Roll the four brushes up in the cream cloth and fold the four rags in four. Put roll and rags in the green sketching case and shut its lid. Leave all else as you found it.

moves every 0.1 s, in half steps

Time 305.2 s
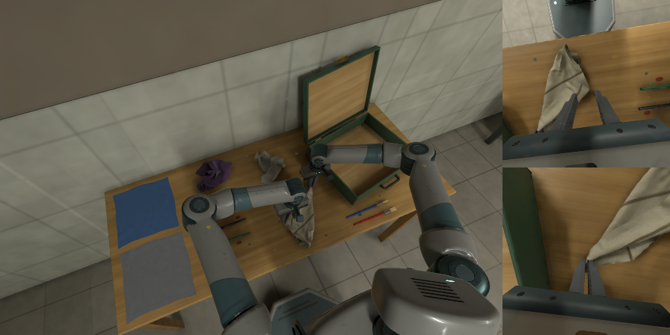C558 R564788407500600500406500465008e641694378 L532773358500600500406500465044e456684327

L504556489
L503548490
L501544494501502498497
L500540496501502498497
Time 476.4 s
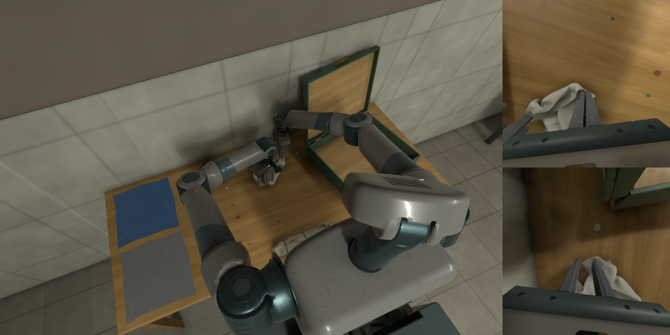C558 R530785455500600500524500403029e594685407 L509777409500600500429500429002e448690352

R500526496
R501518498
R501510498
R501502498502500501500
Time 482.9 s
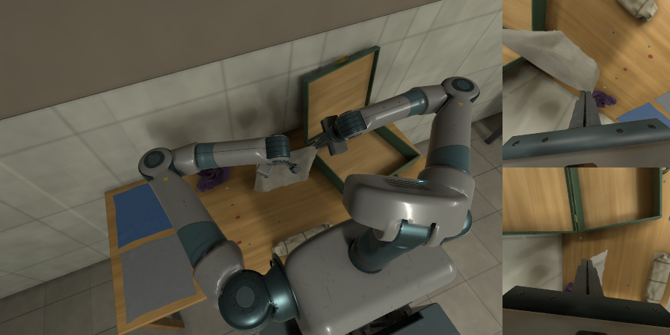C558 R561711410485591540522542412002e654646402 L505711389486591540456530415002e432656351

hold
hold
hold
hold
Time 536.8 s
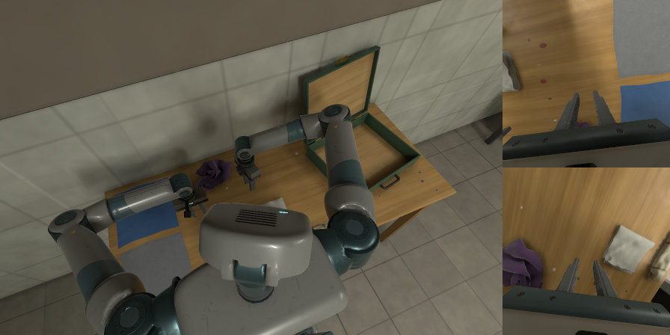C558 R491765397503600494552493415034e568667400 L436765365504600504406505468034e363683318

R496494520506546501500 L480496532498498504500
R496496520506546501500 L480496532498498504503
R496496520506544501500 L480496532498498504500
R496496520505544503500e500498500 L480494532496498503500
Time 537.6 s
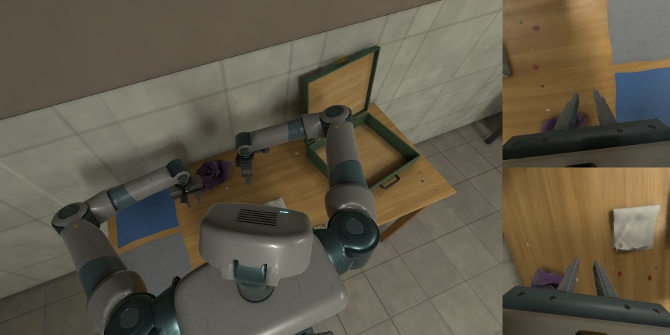C558 R489764405500600499503499400034e569668400 L429764377500600500406501466037e365680322

R485498531502546501500 L489500544
R482500533502546501500 L492500548
R481502535500544500500 L494500549
R479502534500544500500 L493502551
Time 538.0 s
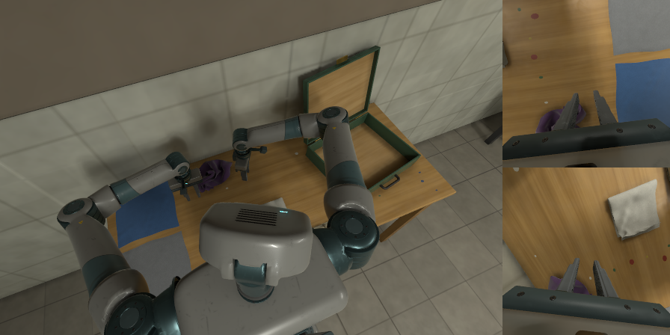C558 R486764411500600499477500403034e567669400 L428764385500600499406500465037e368680325

R481502535500546500500 L493502551
R481500535502546501500 L493502551e529494530
R481500535502546501500 L493500551
R481500535502546501500 L494500552
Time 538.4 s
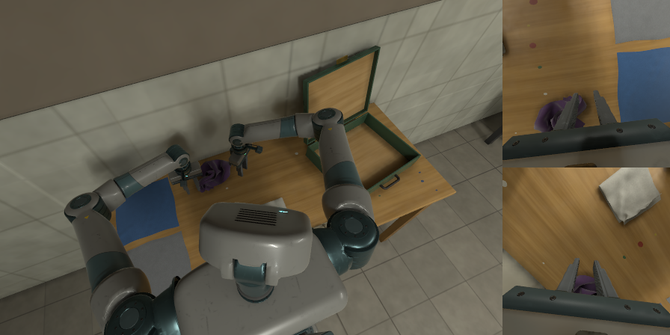C558 R482765417500600500452500412034e563671400 L426765394500600499406500465037e372679329

R481502535500546500500e465506501 L493500551
R480502537500546500500e462504502 L494500552
R478500536500546500500 L493502551
R480500537503546499500 L493502551
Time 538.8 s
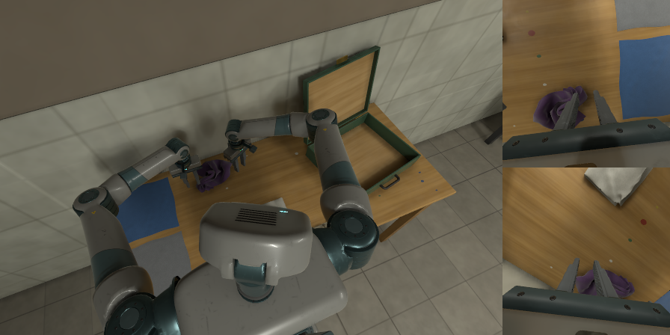C558 R479766423500600499430499428034e558672400 L425765403500600499406500465037e377679333

R481500535502546501500 L493500551
R479502534500546500500 L494500552
R481502535500546500500 L494500552
R479502534500544500500 L494502549
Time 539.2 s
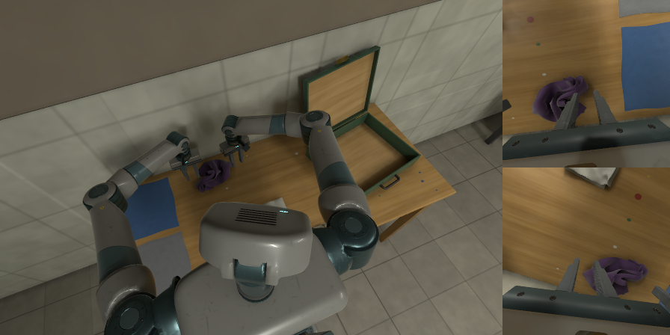C558 R475766429500600499414500449034e553673400 L424766412501600499406500465037e383680338

R481500531502538501500 L493502542
R487498525502532501500 L495500534
R492498514503520499500 L497498521
hold
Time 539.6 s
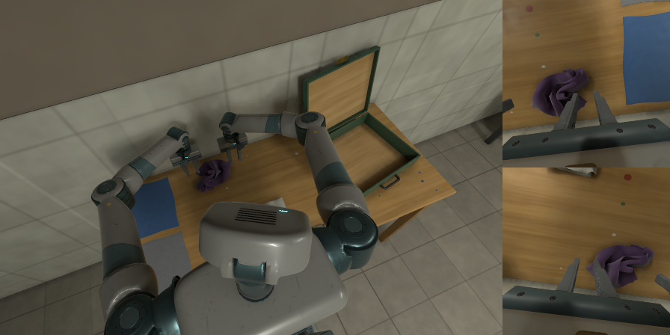C558 R473766433500600500407500464034e549674400 L423766417501600499406500465037e388680341

hold
R500498500500502500500
L499498497
R499498497
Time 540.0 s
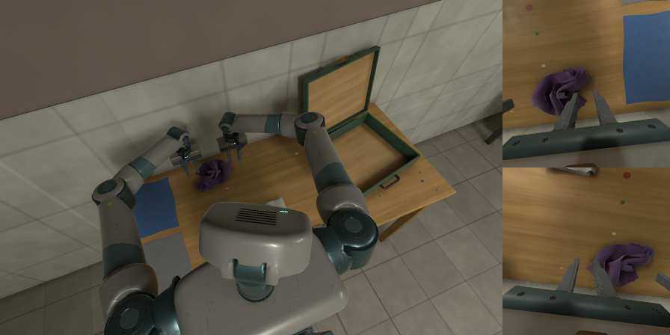C558 R473767434500600500406500465034e548675400 L423766418500600500406500465037e389680341

hold
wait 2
R500496496 L497498496
R497496496
hold
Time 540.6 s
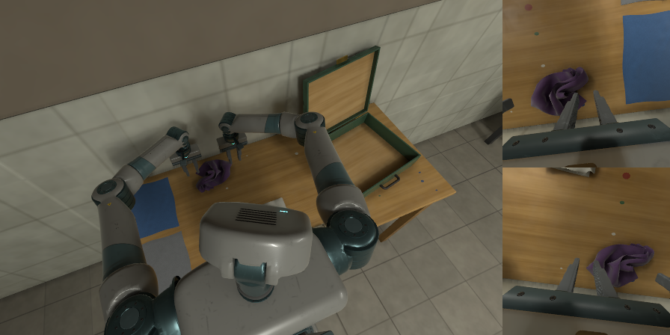C558 R473766433500600500406500465034e548675400 L423766417500600500406500465037e389680341

R499498497
hold
hold
R492510507500496500503 L491500504500502500500
R481522517500494500506 L479502514500506500504
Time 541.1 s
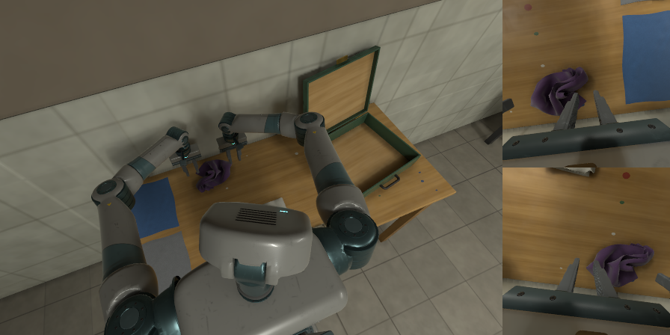C558 R473767434500600500406500465034e547675399 L422766418500600500406500465037e389680341

R468542530500490500500 L463508525500510500500
R460554540502488501500 L455510532500512500500
R461564538502488501500 L458510532502512501500
R470564529 L467506523502510501500
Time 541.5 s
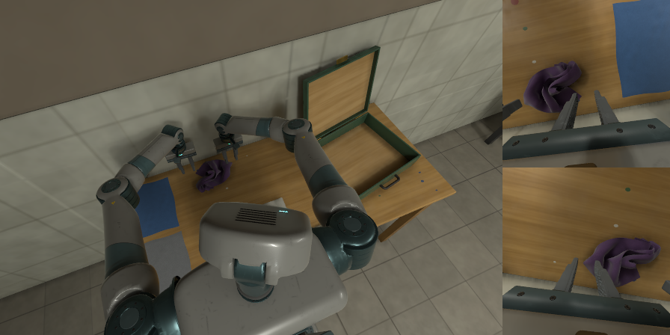C558 R467775440500600499409500459040e536680397 L416768423501600499404500471041e392680343

R482562515503494499500e429538472 L480502512
R493556505e447532476
R498546499
R501536498502500501500
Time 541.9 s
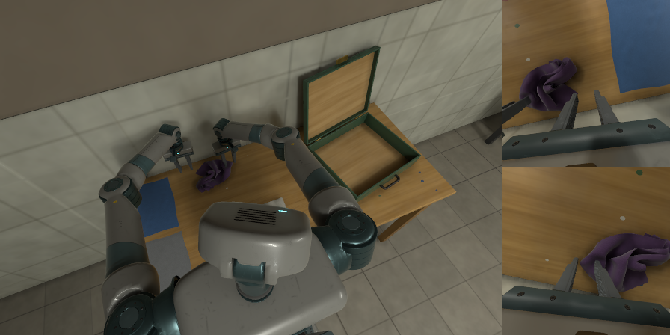C558 R464785442500600500410500457040e528686393 L413769424500600500404500474041e393680343

R501524498 L501498498
R501516498
R501508498
hold
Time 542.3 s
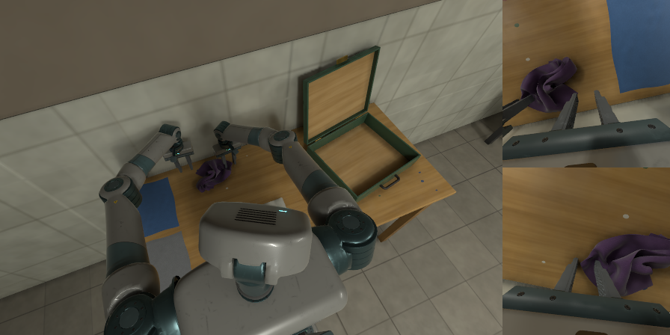C558 R464788442500600500410500457040e526688392 L413769425500600500404500474041e393680343

hold
hold
hold
hold
R498502495500500500495
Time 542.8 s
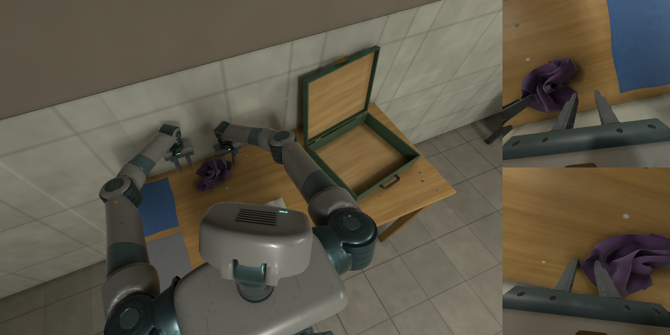C558 R464789442500600500410500457040e526688392 L413769424500600500404500473041e394680344

R493502492
R490502490
R488502489501500498495
R488502489
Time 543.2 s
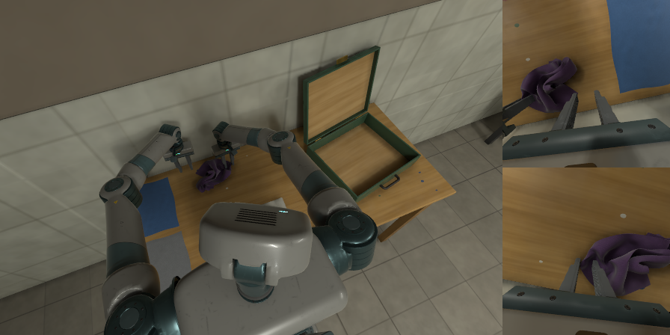C558 R462788441500600500410500457030e525688391 L413769424500600500404500473041e393680344

R490502490501500498495
R490502490500500500500
R491502491500500500495
R491502491
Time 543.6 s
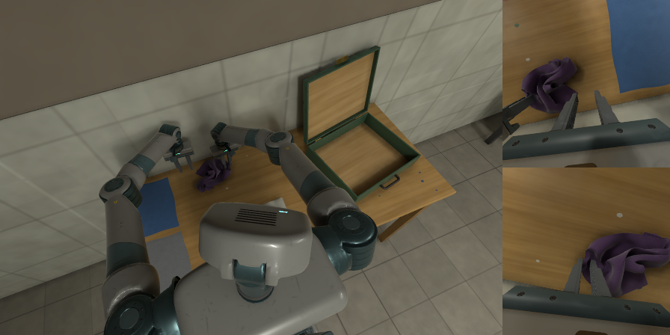C558 R461788440500600500410500457019e523688391 L413769424500600500404500473041e393680344

R493502492500500500495
hold
R498502495500500500495
hold
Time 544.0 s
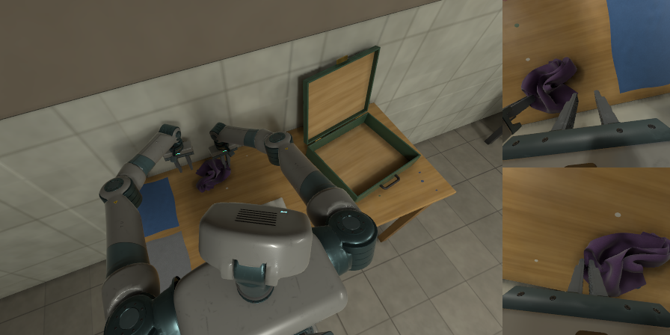C558 R460788440500600500410500457011e522688390 L413769424500600500404500473041e393680344

R500502496500500500497
hold
R500502496500500500497
hold
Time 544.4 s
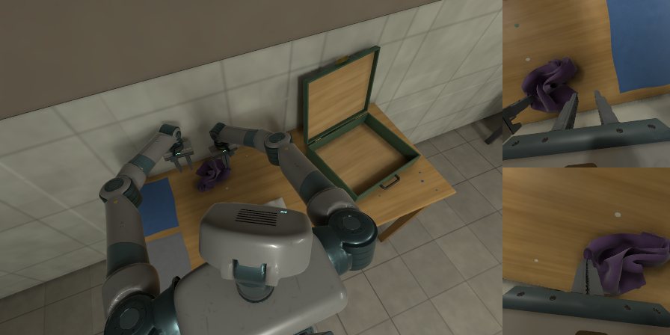C558 R460788440500600500410500457003e522688390 L413769424500600500404500473041e393680344

R501500494500500500497 L501496498
Re497508501 Le505502507
Re503514506 Le501506507
R500500496499500502504e509518509 Le497514505
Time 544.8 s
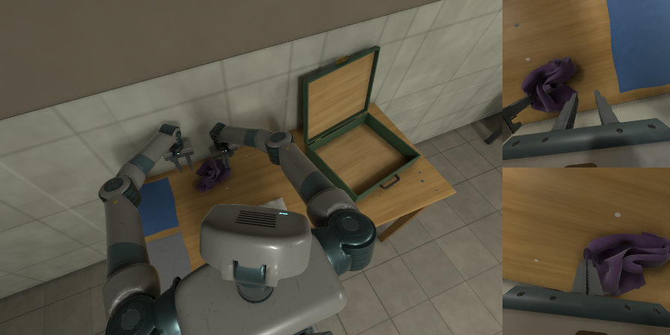C558 R460788440500600500410500457003e523689391 L413769425500600500404500473041e393680344

Re509520509 Le497520505
R502502496e505520507 L499498497e498520504
R502502496500500500500e500518504 Le502516505
Re496514500
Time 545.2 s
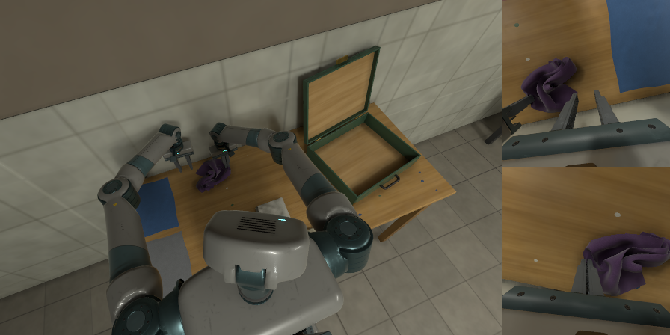C558 R460788440500600500410500457003e526691393 L413769425500600500404500474041e391683344

hold
hold
hold
R505500496498500508500 L504502500
R506498497493500517500 L510506503
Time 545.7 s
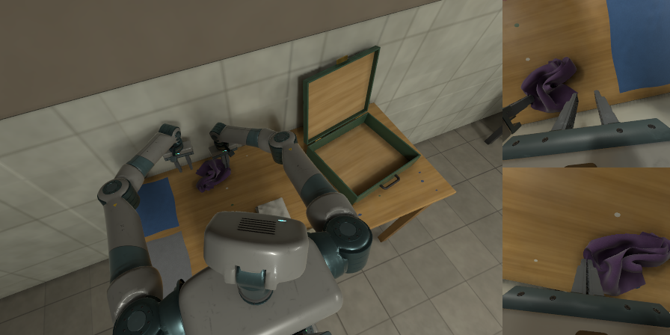C558 R460788440499600500410499457003e527691394 L413769425500600500404500473041e391683344

R508496498489500528500 L515510506
R511492497487500536500 L518512510
R512488500486500538500 L523516513
R512486500488500534500 L530522516
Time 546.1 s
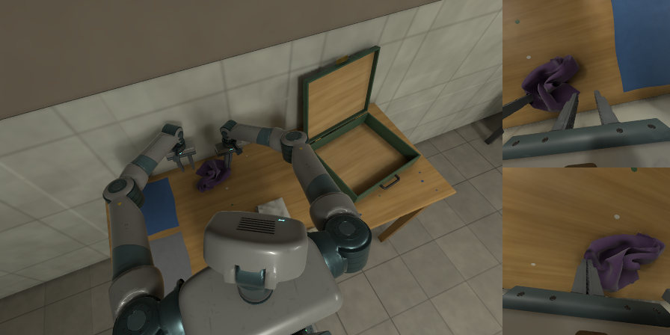C558 R461788440482598493411481458003e538694395 L416771427500600500404500473041e394685345

R507488499491500525500 L541536520
L548550522
L539562517
R502498496 L523564508
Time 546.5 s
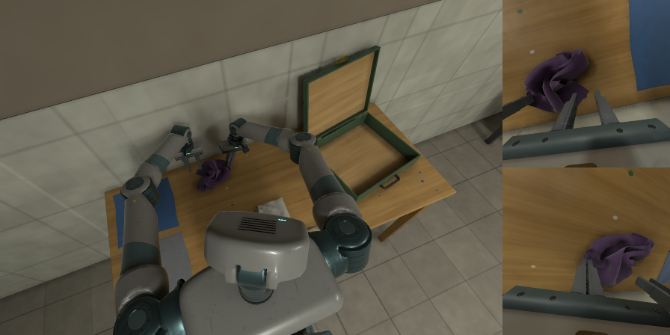C558 R462787440472595489414470459003e544696395 L423779431500600500404500473041e406689349

L509556500
L502544496
L500532496
L500520496
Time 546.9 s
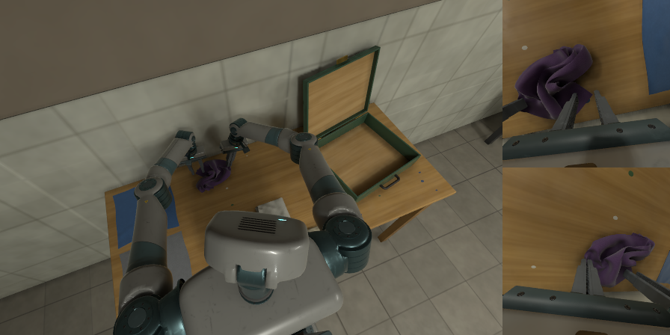C558 R462787440472595489414470459003e545696395 L424787431500600500404500474041e414694350

L500512496
hold
hold
hold
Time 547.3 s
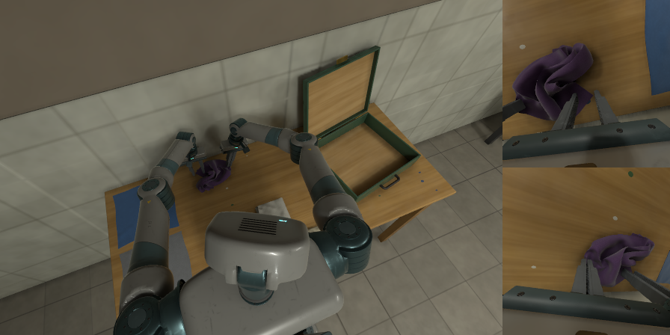C558 R462786440472595489414470459003e544696395 L424788431500600500404500474041e415695350

hold
hold
L503502495500500500495
L507502495
L511502497499498502495
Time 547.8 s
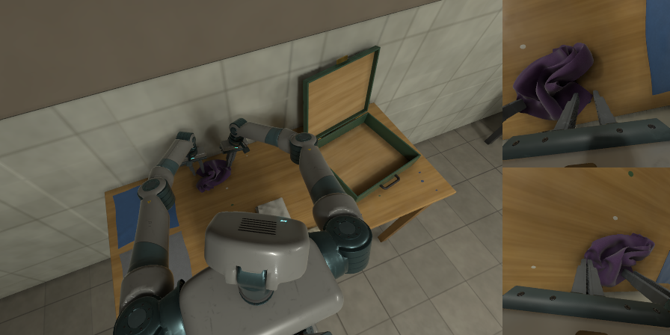C558 R462787440472595489414470459003e544696395 L424788432501600500404501474035e415695350

L515502497499498502495
L515502497499500502495
L515502497500500500495
L514502496500500500495
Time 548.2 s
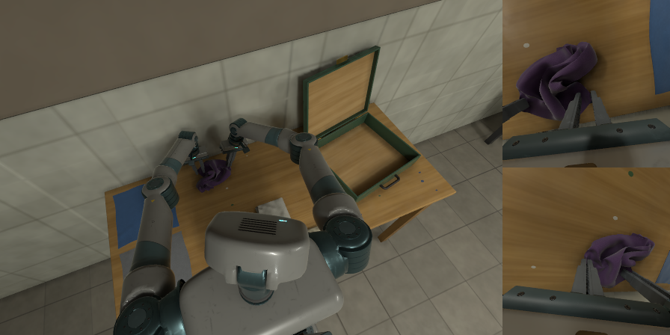C558 R462787440472595489414470459003e544696395 L426788432500600500404500473025e419694351

L512502495500500500495
L510502494500500500495
L510502494500500500495
L507502492500500500495
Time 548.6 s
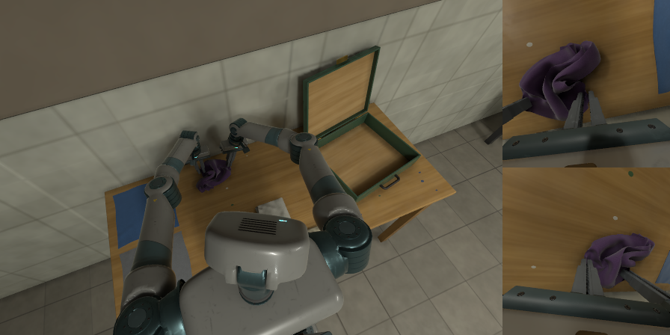C558 R462787440472595489414470459003e544696395 L428788433500600500404500473014e421694351

L505502491500500500496
L502502492500500500497
hold
L500502491500500500497
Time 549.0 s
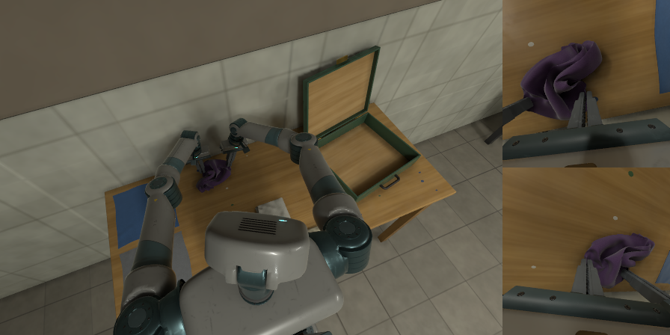C558 R462787440472595489414470459003e544696395 L428788433500600500404500473005e421694352

hold
hold
hold
R502488496 L498490487501500498500
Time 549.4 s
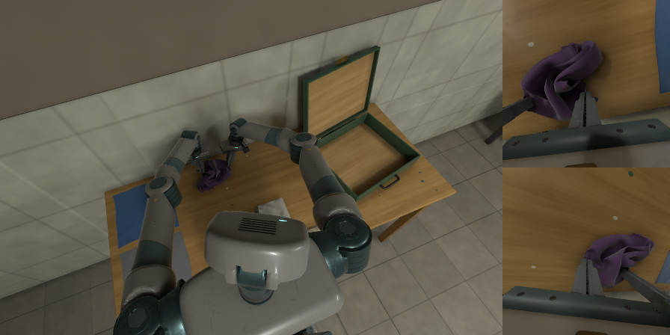C558 R462787440472595489414470459003e544696395 L428788433500600500404500473003e421694352

R505476496504502497500 L494474485503500495504
R510462494507502495500 L490454481508500490500e399480481
R512450491508500493500 L487436477509500487500e386472474
R512440486508498493500 L483426468510502485500e379470463
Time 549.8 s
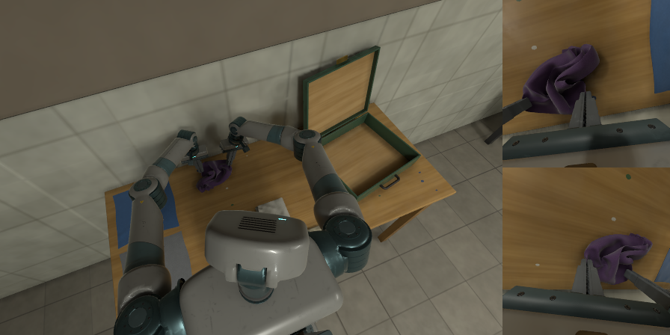C558 R463782440474596493413473458003e548693397 L427783431503600504404504474003e406692348

R511432481509494496500e526456514 L483418461512506486500
R507424470510490499500e535452515 L479412452511512488500
R504414463512486500500 L474408443512516491500
R503408456512482502500 L472404434514518492500
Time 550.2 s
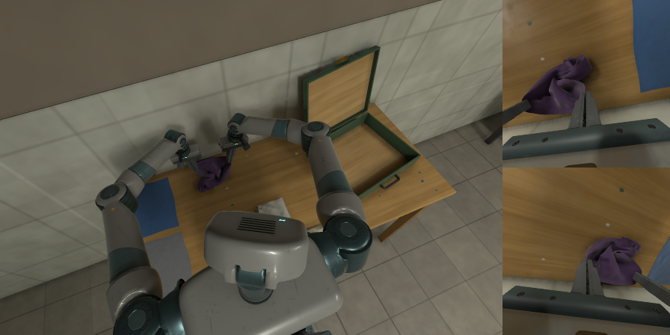C558 R465770436475597497415477453003e555685399 L424770425510599510403512479003e385686340

R501406453512480502500 L474404431514520492500
R501410453511476504500 L475406434515524494500
R501416453514472503500 L480414437514530496500
R502424455516468504500 L486422442514534499500
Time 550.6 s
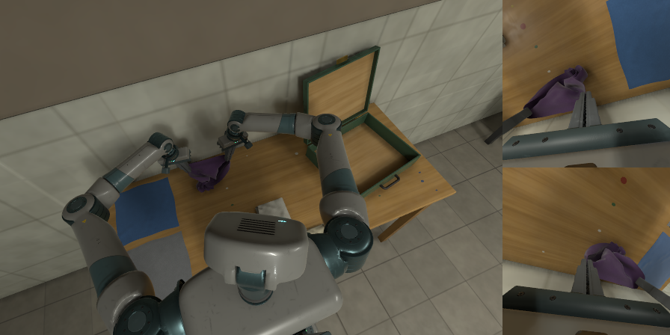C558 R465755429474596502422480441003e563677400 L420755414515597518402516493003e368681328

R503428456516462504500e529460502 L491426445515538501500e443464450
R504434455516460504500 L493430446516542504500
R504434455518458505500 L495432447517544507500
R504436452518458505500 L495434447517544507500
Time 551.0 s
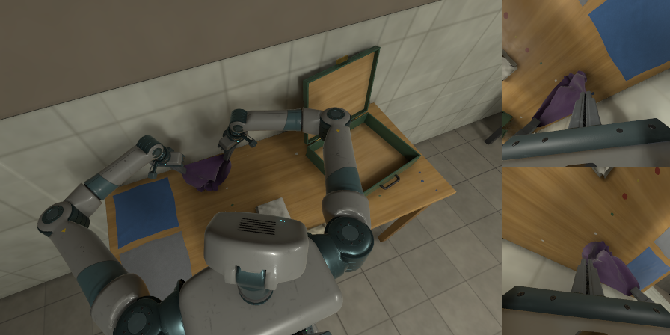C558 R465744422470595505438485423003e569671401 L418743405517596523402513517003e359675319

R503434454519458503500 L494436449517542507500
R503434454519458503500 L494434449518542505500
R502434455519458503500 L496434450518542505500
R504438455520458504500 L498438449517542507500
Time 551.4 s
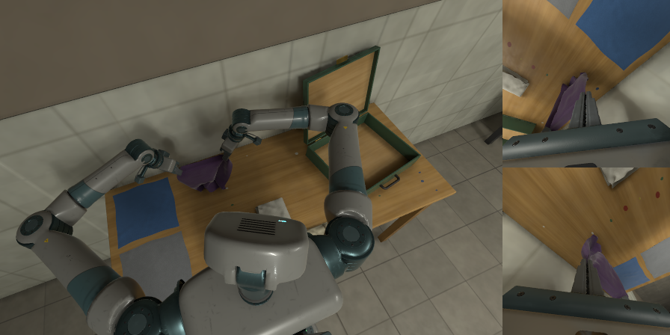C558 R466733415466594508458493410003e573666400 L417733397520594529409507541003e352670310

R506442455520458504500 L502442451518542510500
R508446456520458504500e525472496 L503446454518542510500
R510448457520458504500e528472495 L503448456519542511500
R510450457520460504500e523470495 L503450456519542511500
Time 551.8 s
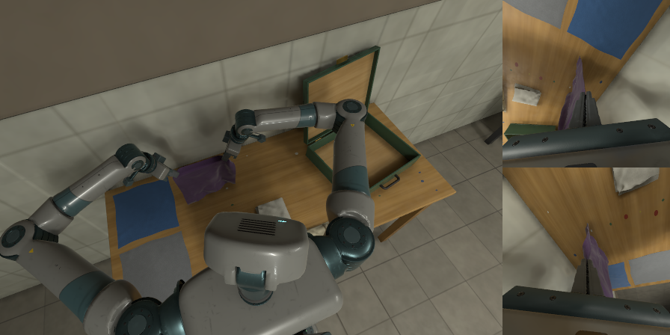C558 R466724407461591511481503402003e578661400 L418724390522592534421497562003e347667303

R510450460521460503500e523476495 L505450457519540511500
R509456464519464503500e519482494 L505454462516534509500
R507462470515470501500e514484496 L504462468514528508500
R506476481511482501500 L503476479508518507500
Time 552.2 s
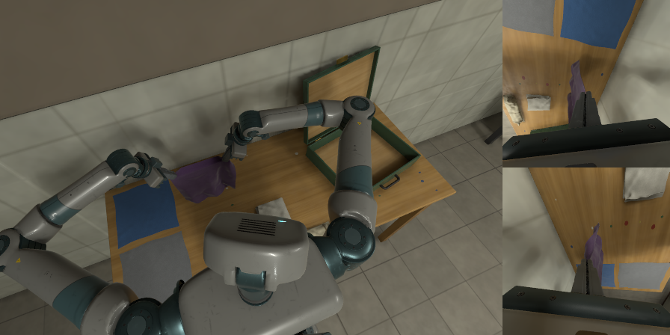C558 R468717401457589512502514401003e582657399 L418716383525589538436486576003e343663296

L501488489
hold
hold
L501498498500500500500
